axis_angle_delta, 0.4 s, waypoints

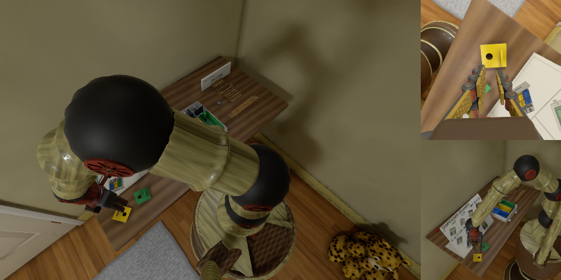R 365 329 86, 0 -2 -100, 82 57 -2, 20. Base. Camera 24 153 860, 36 -33 -87, -66 -75 0

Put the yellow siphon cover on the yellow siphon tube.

position: -0.5 2.2 -0.4; rotation: 0.40 0.12 0.91 2.1; gripper: 2.0
base: 0.0 0.0 0.0
